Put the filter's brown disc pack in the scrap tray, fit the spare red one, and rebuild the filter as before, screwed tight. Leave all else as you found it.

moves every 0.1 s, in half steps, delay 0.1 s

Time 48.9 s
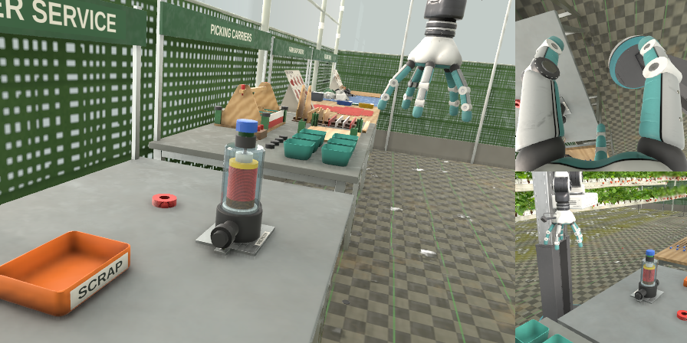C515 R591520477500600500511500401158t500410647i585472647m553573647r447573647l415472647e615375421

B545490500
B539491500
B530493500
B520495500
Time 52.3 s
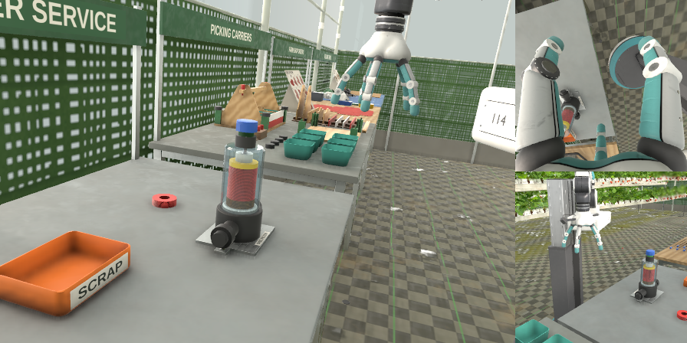C515 R568520480500600500511500401158t500410647i585472647m553573647r447573647l415472647e597396405

R500500500e504518491
Re502512494
hold
hold
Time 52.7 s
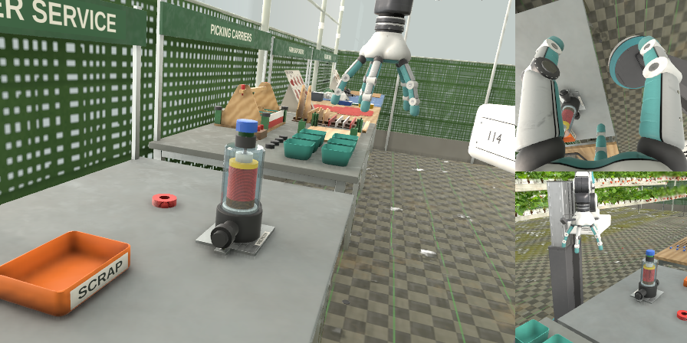C515 R568520480500600500511500401158t500410647i585472647m553573647r447573647l415472647e598400402

hold
hold
R490498492500524500500t500503500i497501500m498498500r502498500l503501500
R477494487500550500500t500506500i494502500m496495500r504495500l506502500
R467494481500570500500t500509500i491503500m495492500r505492500l509503500
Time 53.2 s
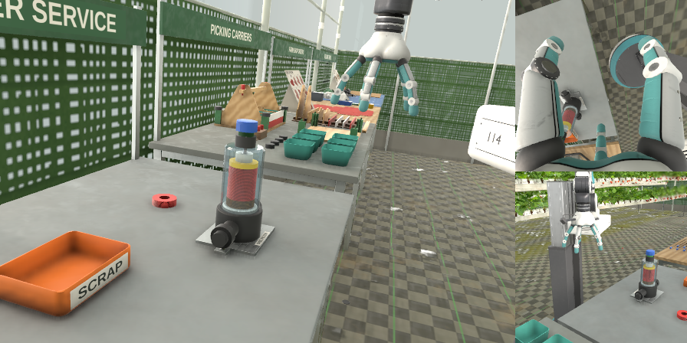C515 R567520480500600500503500400158t500411647i585472647m552572647r448572647l415472647e598400402

R461494479500582500500t500511500i490503500m494491500r506491500l510503500
R459496478500586500500t500509500i490503500m494491500r506491500l510503500
R459498478500588500500t500507500i490503500m494491500r506491500l510503500
R459498478500588500500t500505500i490504500m494491500r506491500l510504500
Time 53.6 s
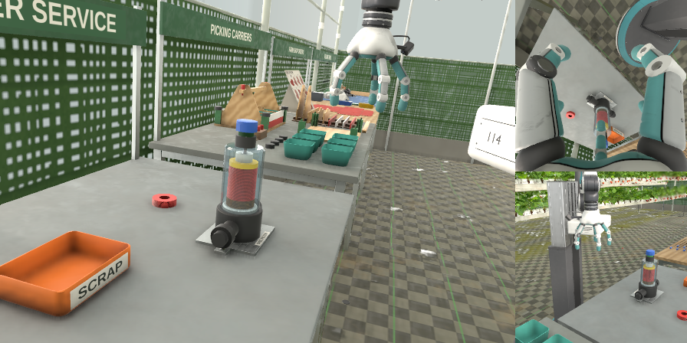C515 R559519475500600500447500415138t500423647i573476647m545562647r455562647l427476647e596399400

R459498478500588500500t500505500i490504500m493491500r507491500l510504500
R459498478499588502500t500506500i490504500m493491500r507491500l510504500
R459498478499588502500t500507500i489503500m493491500r507491500l511503500
R459498478500588500500t500508500i489503500m493491500r507491500l511503500
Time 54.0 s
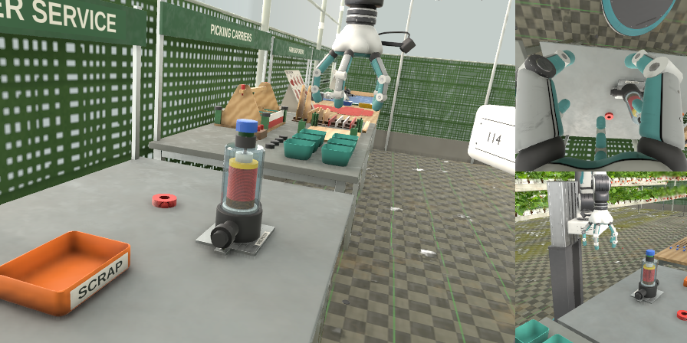C515 R549519471500600500405500468116t500430647i561480647m538552647r462552647l439480647e594399399

R459498478500588500500t500509500i489503500m493491500r507491500l511503500
R459498478500588500500t500509500i489504500m493491500r507491500l511504500
R461498479500588500500t500509500i495502500m497496500r503496500l505502500
R461500479499588502500t500509500i495502500m497496500r503496500l505502500
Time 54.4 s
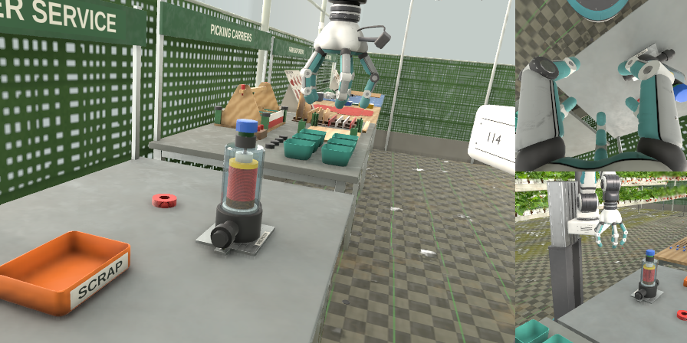C515 R540518466501600500406501534092t500440647i549484647m530541647r470541647l451484647e591400398

R459500478499588502500t500510500i496501500m498497500r502497500l504501500
R459498478500588500500t500501499i498500499m499498499r501498499l502500499
R462498477500588500500t500509498i485505496m491487496r509487496l515505496
R462500477500588500500t500502500i499500500m499499500r501499500l501500500
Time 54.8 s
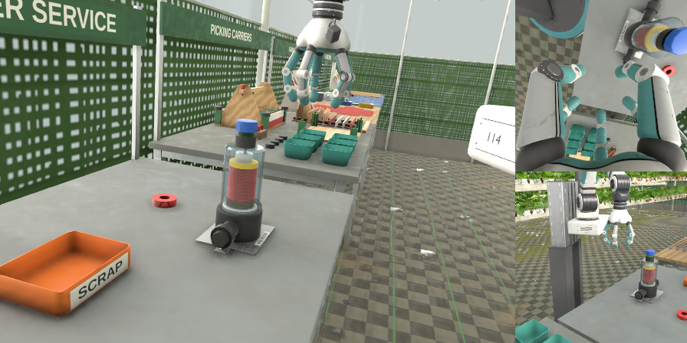C515 R531518461501600500448500586079t500450647i544486647m527537647r473537647l456486647e588400398

R461500479499588502500t500505501
R459500478501588503500t500501501
R459500478502588501500
R461500479500588500500i501500500m501501500r499501500l499500500
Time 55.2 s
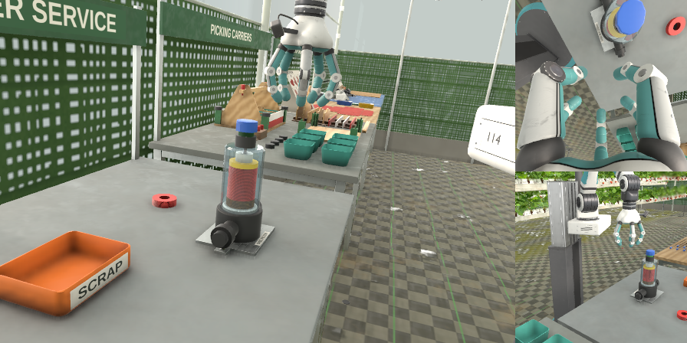C515 R522519457500600500513500599072t500454647i542486647m525535647r475535647l458486647e585401398

R461500479499588502500
R461498479499588502500
R461500479500588500500
R459500478500588500500
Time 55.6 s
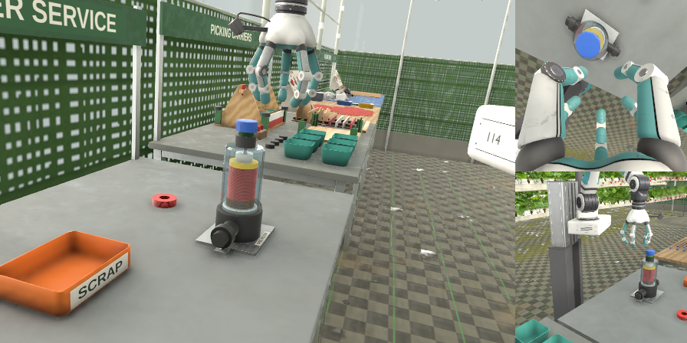C515 R512519452500600500573500569074t500455647i543486647m526536647r474536647l457486647e580403398

R462500477500588500500
R462502477500588500500
R463502480499584502500
R468504484501574503500
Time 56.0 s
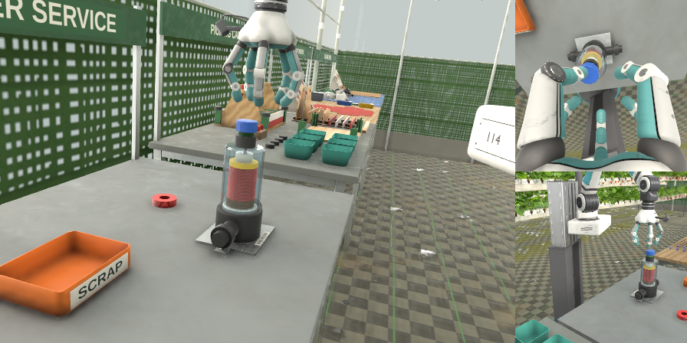C515 R503519447501600500600499508074t500455647i543486647m526536647r474536647l457486647e575405398

R475504486502560501500
R488502491500534500500
R499500497
hold
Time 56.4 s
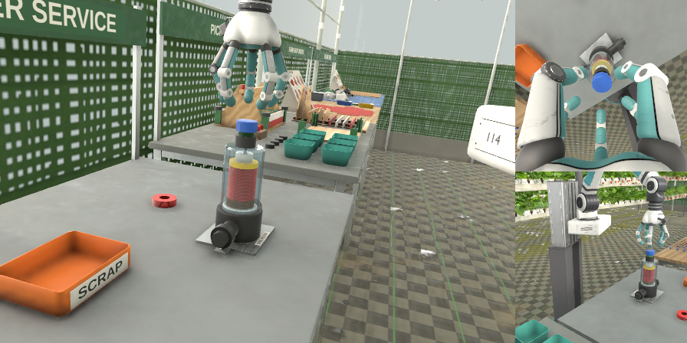C515 R497520444500600500594500465074t500455647i543486647m526536647r474536647l457486647e572406398

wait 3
R503498499
R504496500
hold
hold
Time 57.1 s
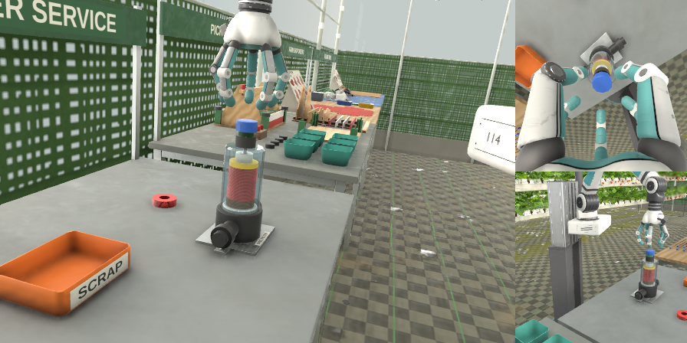C515 R497520444500600500594500465074t500455647i543486647m526536647r474536647l457486647e572406398

hold
R505510498t500504500i496501500m498497500r502497500l504501500
R506520496t500506500i495502500m497496500r503496500l505502500
R505524498m497496500r503496500
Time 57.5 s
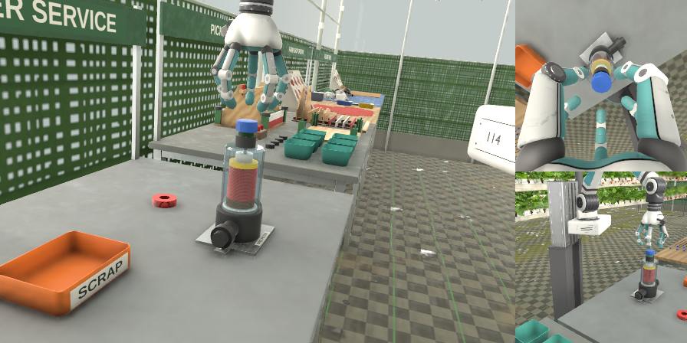C515 R498522444500600500594500465071t500456647i541487647m526535647r474535647l459487647e572406398

R503524499t500506500i495502500m497496500r503496500l505502500
R503524499t500505500i495501500m497496500r503496500l505502500
R503524499t500503499i497501499m498497499r502497499l503501499
R503522499t500509497i487504496m492489496r508489496l513504496
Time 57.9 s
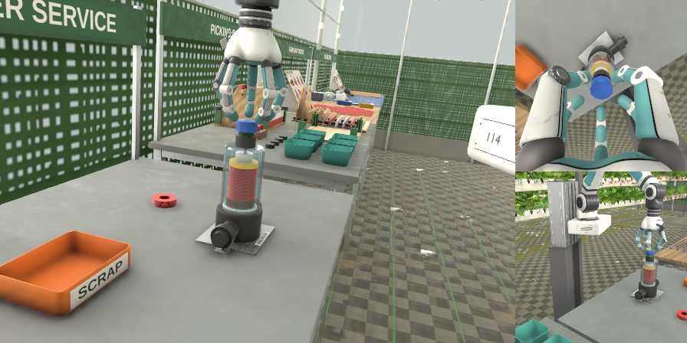C515 R498528444500600500594500465058t500463647i536489647m522531647r478530647l465489647e570407399

R504516501t500503500i498501500m499498500r501498500l503501500
R502508501t500505501i496501501m498497501r502497501l504501501
R503502499500498500500t500505502i497501502m498497502r502498502l503501502
R503498499500496500500t500509501i492502501m495493501r505493501l508502501
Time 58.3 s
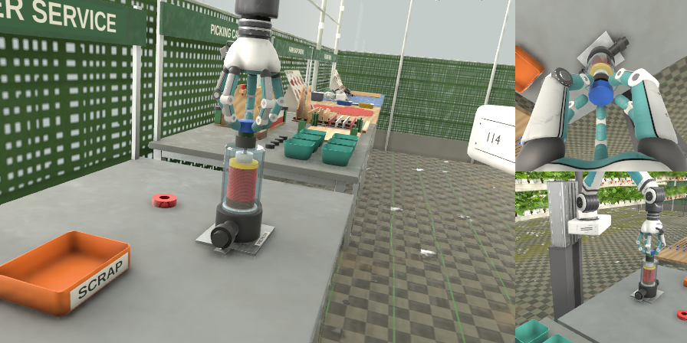C515 R498531444500600500594500465048t500469647i530490646m519526646r481526646l470490646e568409400

R502498501500496500500t500505500i490503500m494491500r506491500l510503500
R502498501499496502500t500501500i495502500m497496500r503495500l505502500
Rt500508497i492503496m495493496r505493496l508503496
R503498499500498500500t500516492i481506489m488484489r512485489l519506489
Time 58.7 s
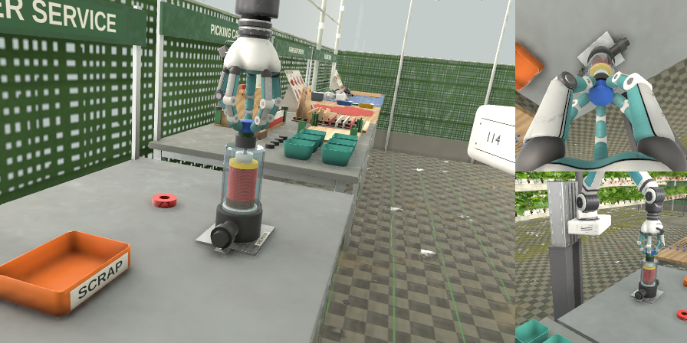C515 R498531444500600500595500468038t500472648i526492648m516522648r484522648l475492648e568409400

Rt500524487i472509482m483476482r518477482l528509481
Ri472509482m483475482r518476482l528510482
hold
R503494499500492500500i473508483
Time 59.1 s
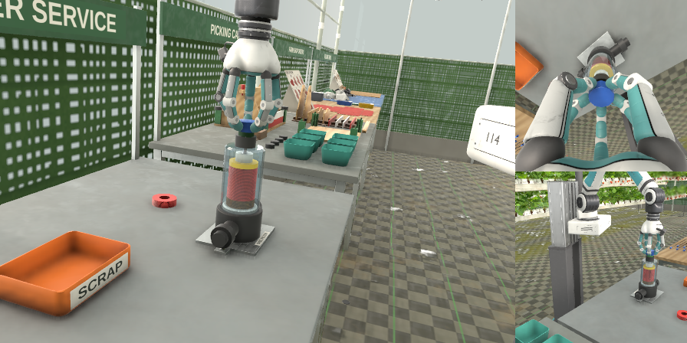C515 R498532444500600500595500468034t500475647i524493646m514521646r485521646l477492646e568409400

R503494499500456500500l527509483
R503494499500418500500
R503494499500400500500
R503494499500396500500
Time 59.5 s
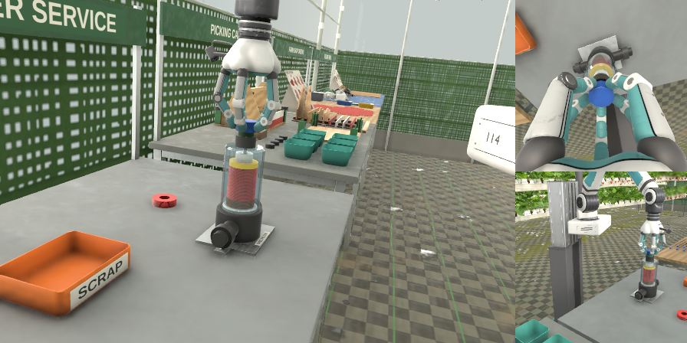C515 R498531444500600500599500510034t500475647i524493646m514521646r485521646l477492646e568409400

R503494499500396500500
R502494501500396500500
R502494501500396500500
R502494501500396500500
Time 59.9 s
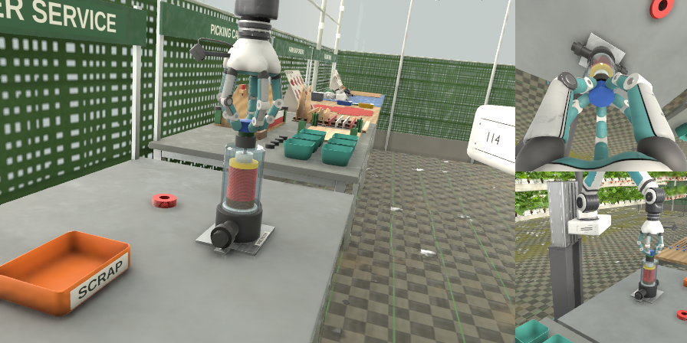C515 R498531444500600500562500579034t500475647i524493646m514521646r485521646l477493646e568409400

R502494501500396500500
R502494501499396502500
R502494501499396502500
R502494501500396500500i473507483m485475482r516476483
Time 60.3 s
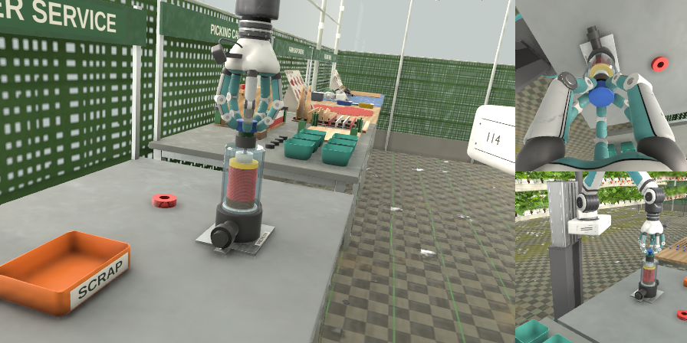C515 R498531444500600500487500599034t500475647i524493646m514521646r485521646l477493646e568409400

R502494501500396500500
R502494501500396500500
R502494501500396500500
R503494499502396501500
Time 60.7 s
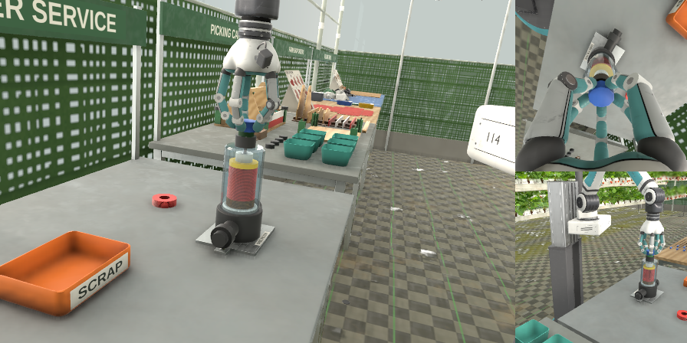C515 R498531444501600500420501560034t500475647i523492646m515520646r486521646l477493646e568409401

R503494499501396503500
R502494501500396500500i473509483m484476483r514475483
R500494500500396500500
R501494498500396500500
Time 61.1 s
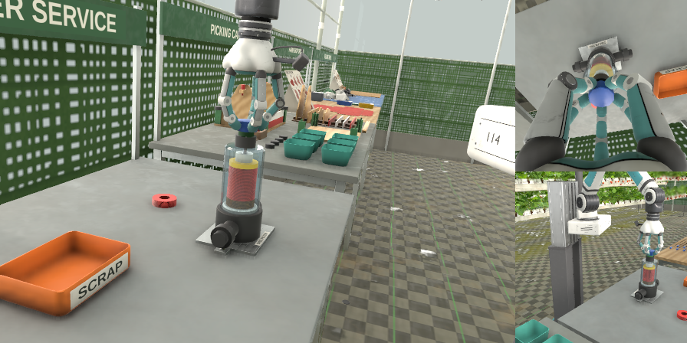C515 R498531444500600500400500494034t500475647i523492646m515520646r486521646l477493646e568409400

R503494499499396502500
R503494499499396502500
R503494499500398500500
R503494499500396500500
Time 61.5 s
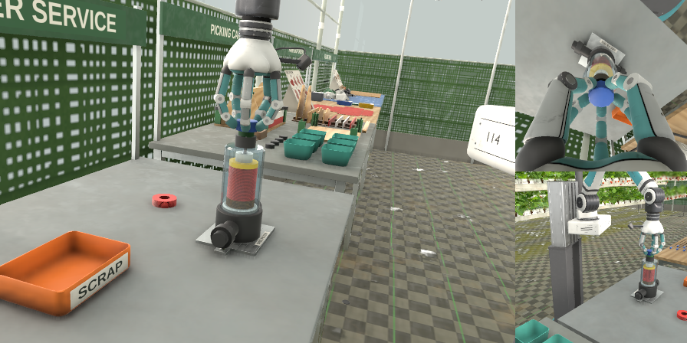C515 R498531444500600500442500418034t500475647i523492646m515520646r485521646l477493646e569409400

R503494499500396500500t500519490i477508486m486479486r512478486l523507486
R503494499500396500500t500508496i490503495m494491495r505490495l510503495
R503494499500396500500t500499500i500499500m500500501r501500500l500501500
R503494499500396500500m501500500r500501500l499500500
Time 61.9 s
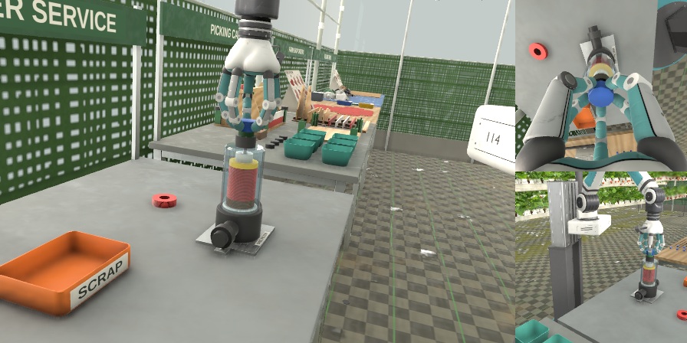C515 R498531444500600500518500402035t500474647i524492646m515521646r485521646l476492646e568409400

R503494499500396500500i500499500m501500500
R502496501498424499500t500500499i500500499m501500499r500500499l500500499
R502496501498468499500t500499499i501500499m501501499r500501499l499500499
Rt500494499i505499499m503504499r497505499l495499499
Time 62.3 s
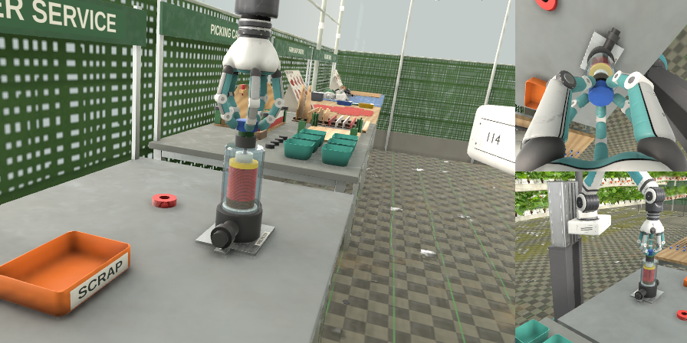C515 R498531444501600500573499432040t500472647i526491647m516523647r483523647l474491647e568409400

Rt500491499i510497499m506508499r495508499l491498499
R503498499t500493500i508498500m505506500r495507500
Ri505498501r497503501l495498501
R503500499500530500500i501500501m501501501
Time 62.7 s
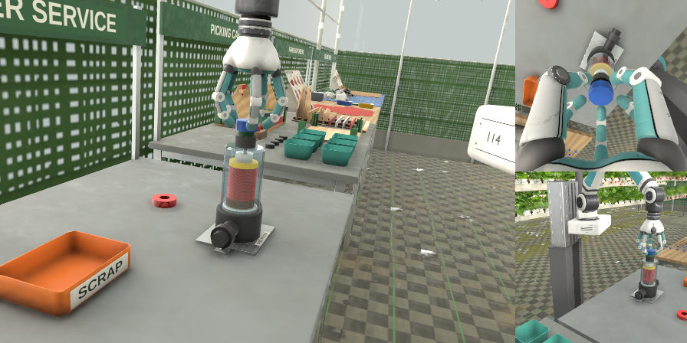C515 R498531444501600500573499432056t500464646i534489646m521529646r479530646l466489646e568409400

R503498499502572501500
R503498499502596501500l501500500
R503498499499602502500
R503498499499602502500
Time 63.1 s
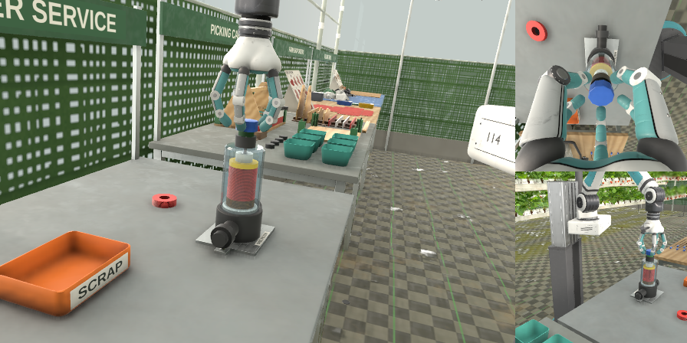C515 R498531444500600500526500403057t500464646i534489647m522530647r478529647l465489647e569409400

R502498501500602500500
R502498501500602500500
R503498499500602500500
R503498499500602500500
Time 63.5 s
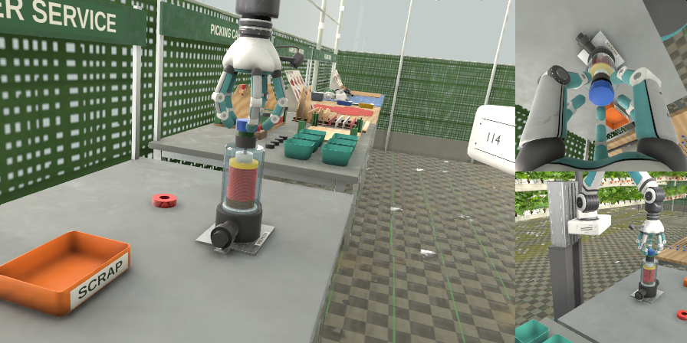C515 R498531444500600500450500413057t500464646i534489647m522530647r478529647l466489647e569408400

R503498499500602500500
R502498501500602500500
R502498501500602500500
R503498499500604500500
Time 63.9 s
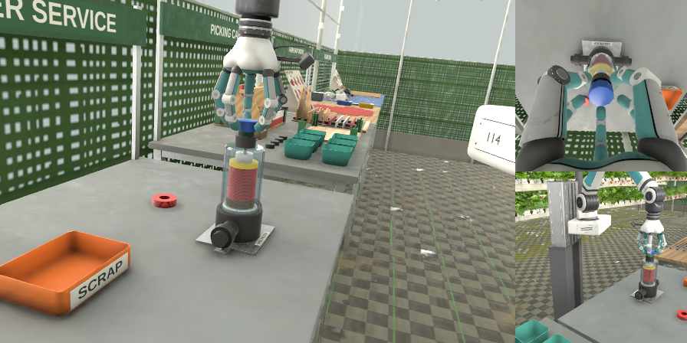C515 R498531444500600500403500474057t500464646i534489647m522530647r478529647l466489647e569408400

R503498499500602500500
R503498499500602500500
R502498501499602502500
R502498501499602502500
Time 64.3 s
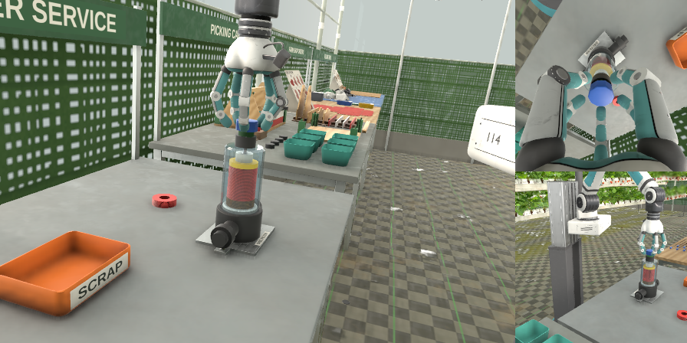C515 R498531444500600500414500550057t500464646i534489647m522530647r478529647l466489647e568409400

R503498499500602500500
R503498499500602500500
R502498501500602500500
R502498501500602500500
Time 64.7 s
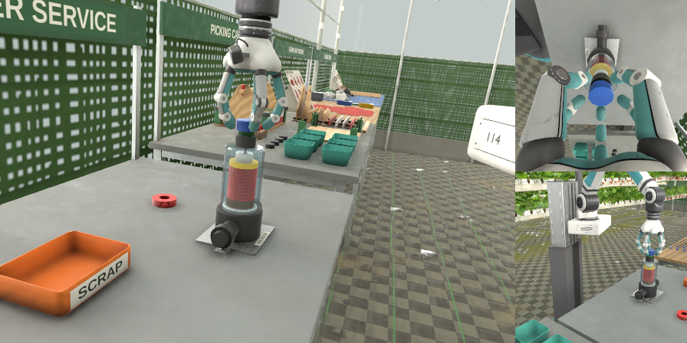C515 R498531444500600500474500597057t500464646i534489647m522530647r478529647l466489647e569409400

R503498499500602500500
R503498499500602500500
R503498499500602500500
R502498501500602500500
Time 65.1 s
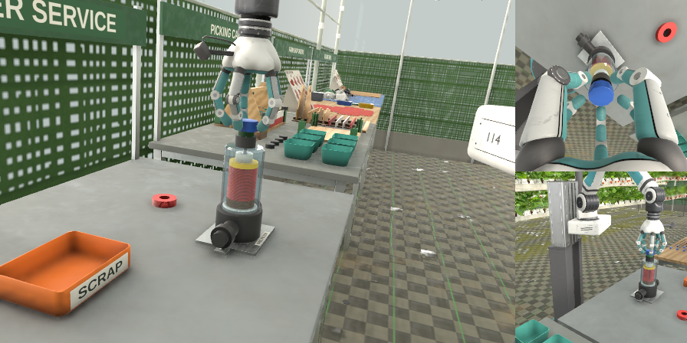C515 R498531444501600500550500586057t500464646i534489647m522530647r478529647l466489647e568409400

R502498501502602501500i499500500m499499500
R503498499502602501500t500503500i496501500m497496500r503497500l504502500
R503498499500602500500t500507500i492502500m495493500r505494500l508503500
R503498499500602500500t500510501i490503500m494491500r506491500l510504500
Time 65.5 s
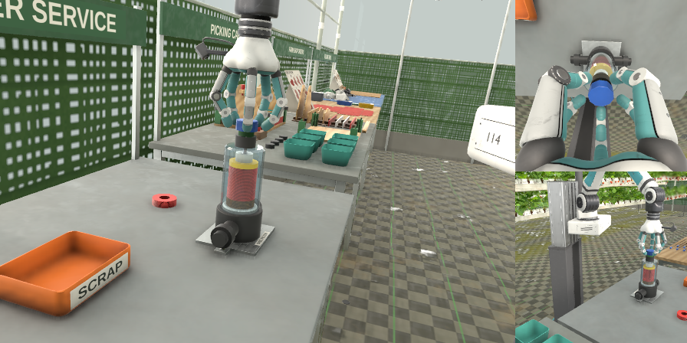C515 R498531444500600500597500525053t500465646i532490647m520528647r480528647l467489647e568409400

R503498499500602500500t500511501i489504500m493491500r507490500l511504500
R503498499500570500500t500507500i494502500m496495500r503495500l506502500
Rt500502499i497502499m497497499r502498499l503500499
R503498499500472500500t500510494i486506492m490487492r509488492l514504492
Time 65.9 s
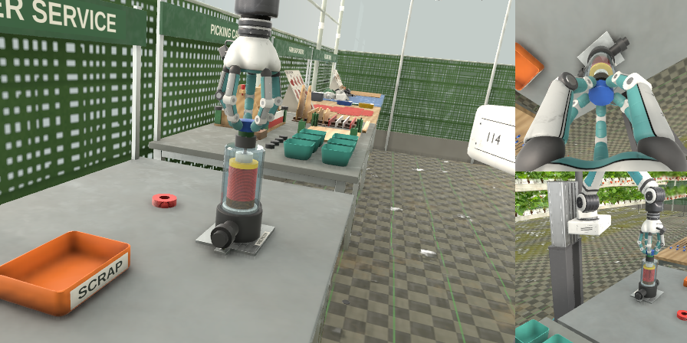C515 R498531444500600500594499466038t500474648i525491648m516522648r484522648l474492648e568409400

R503498499500424500500t500517490i476509485m484479485r515480486l524507485
R502498501499402502500t500522488i470510480m481474480r519475481l530510481
R502494501499398502500m482475481r518477482l528509482
R503494499501396503500t500520489i472510482
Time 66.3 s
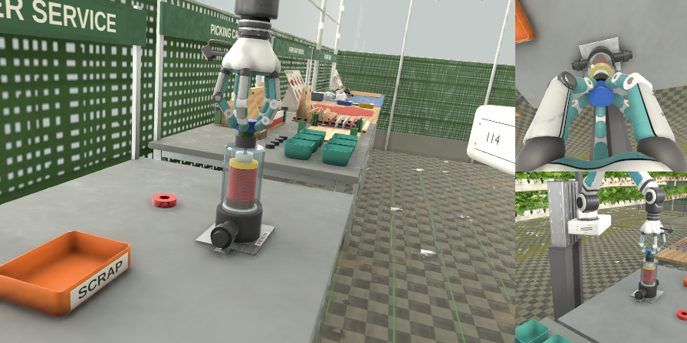C515 R498531444500600499598500522034t500475646i524492646m514520647r484520646l476492646e568409400

R503492499500396500500m483476482r519478483
R503492499500396500500
R502492501499396502500
R502492501499396502500
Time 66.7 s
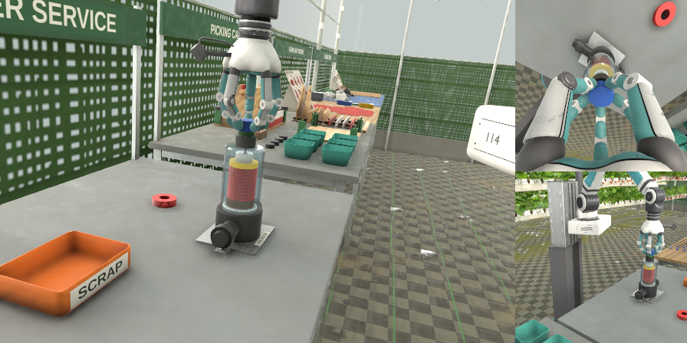C515 R498531444500600500552500585034t500475646i524492646m514520646r484520646l476493646e568409400

R502492501500396500500
R503492499500396500500
R503492499500396500500
R502492501500396500500
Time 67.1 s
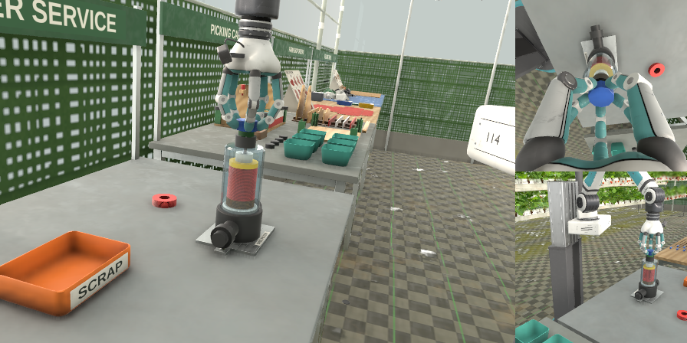C515 R498531444500600500476500597034t500475646i524492646m514520646r484520646l476493646e569409400

R502492501500396500500
R502492501500396500500
R502492501500396500500
R502492501500396500500
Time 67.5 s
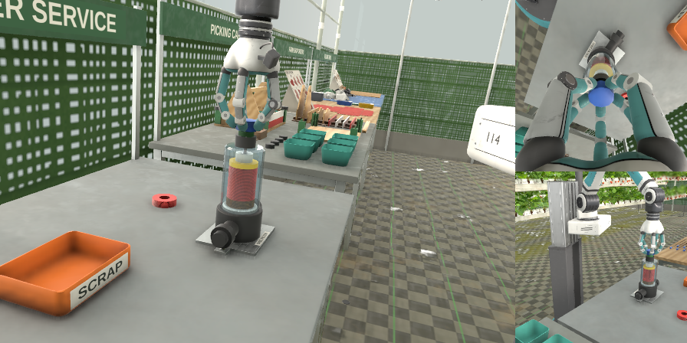C515 R498531444500600500414500550033t500475646i524492646m514520646r484520646l477493646e569409400

R503492499500396500500
R503492499500396500500m484475481r520479483l527510482
R502492501500396500500
R503492499500396500500
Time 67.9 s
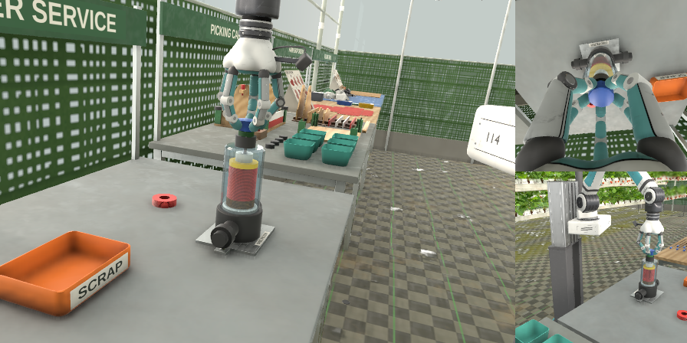C515 R498531444500600500404500473034t500475646i524491646m515520646r485520646l477493646e569408400

R501492498500396500500
R503492499500396500500
R503492499502396501500m482476482l528508483
R503492499502396501500
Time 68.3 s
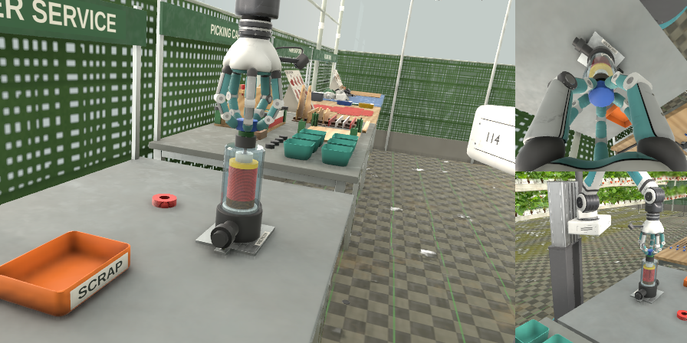C515 R498531444500600499452500412033t500476646i524491646m515520647r485521646l477494646e569409400

R503492499500396500500t500510495i485506493m490487492r510488493l515504493
R503492499500396500500t500501500i499500500m500499500r501500500l500501500
R503492499500398500500t500499500i500499500m501500500r500501500l499500500
R503494499500396500500i500500499m501500500
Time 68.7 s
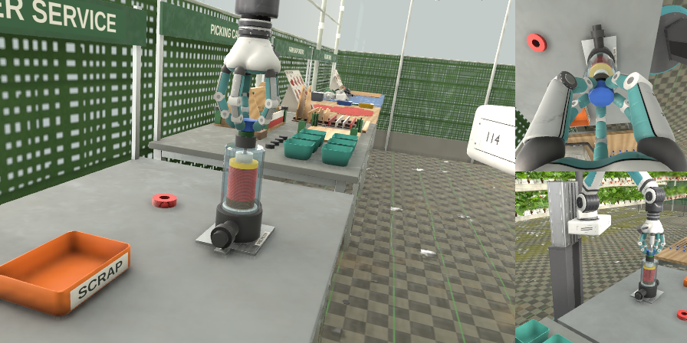C515 R498531444500600500529500404037t500474647i525491647m516521647r484522646l475493647e569409400

R503496499500412500500t500500499i500500499r500500499l500500499
R503496499500454500500t500500499i500500499m500500499r500500499l500500499
Rt500496499i504498499m503503498r498503499l496499499
Rt500491500i509497500m506508499r495508500l491497500
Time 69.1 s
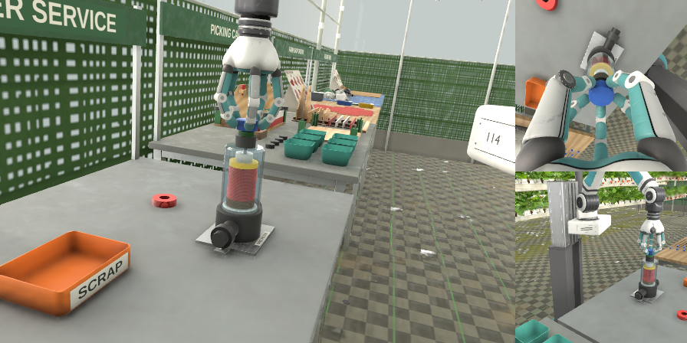C515 R498530444501600500572499430040t500472646i527491647m517522647r483523646l473492647e568409400

Rt500490500i509498500m506509499l491497500
Rt500495500i505499500m503505500r497505500l494498500
R503500499500522500500t500499500r499501500l498499500
R503498499500564500500m499499500
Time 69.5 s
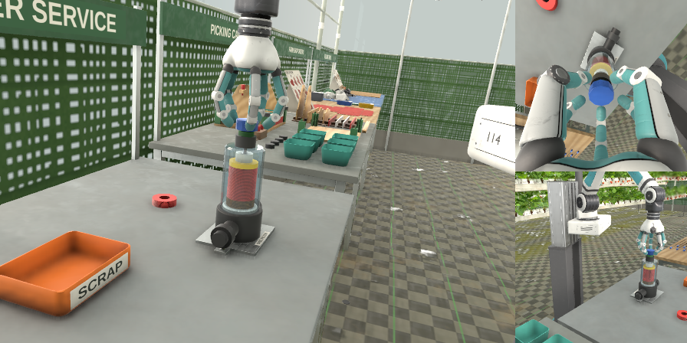C515 R498530444501600500570499428057t500463646i534488646m522530646r479530646l465489646e569409400

R503498499502594501500
R502498501502602501500l501500500
R502498501500600500500
R502498501500600500500
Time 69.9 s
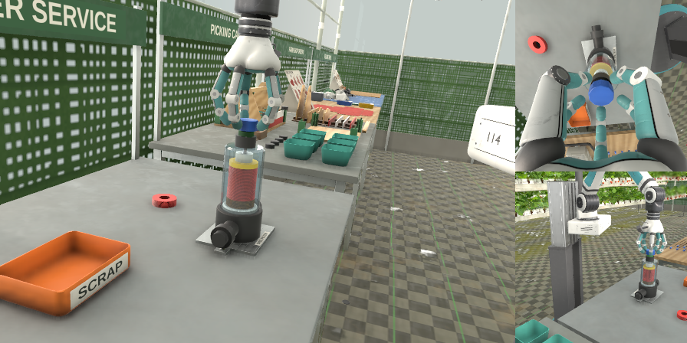C515 R498530444500600500508500400056t500464646i534488646m521529646r479529646l465489646e569408400

R503498499500602500500
R503498499500602500500
R503498499500602500500
R503498499500602500500
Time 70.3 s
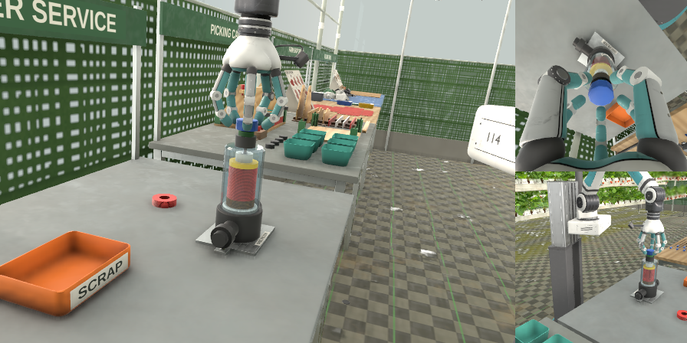C515 R498530444500600500436500423056t500464646i534488646m521529646r479529646l466489646e569409400

R503498499500602500500
R502498501500602500500
R502498501500602500500
R503498499500602500500
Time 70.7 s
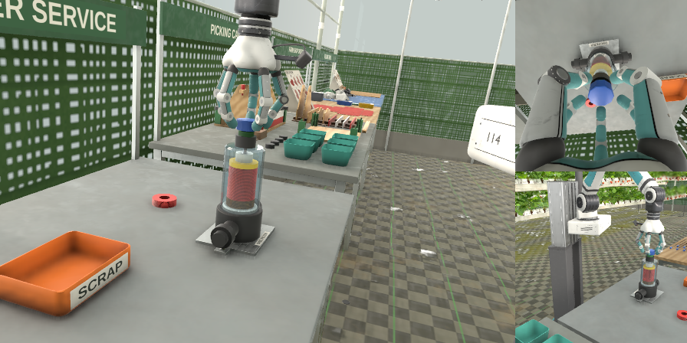C515 R498530444500600500400500492056t500464646i534488646m521529646r479529646l466489646e569409400

R503498499502602501500
R502498501502600501500
R502498501500600500500
R503498499500602500500
